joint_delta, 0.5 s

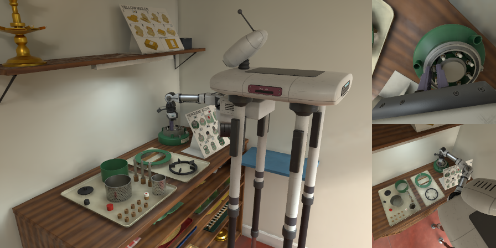R joints 61 99 -93 80 -81 88 -32, 797 -209 970, 0 0 -100, 78 -63 0, 14. Torso joints 665. Base. Camera -401 1225 1613, 57 -76 -31, -80 -59 -2

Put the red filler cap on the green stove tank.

R500505504499505505499526 B500500500
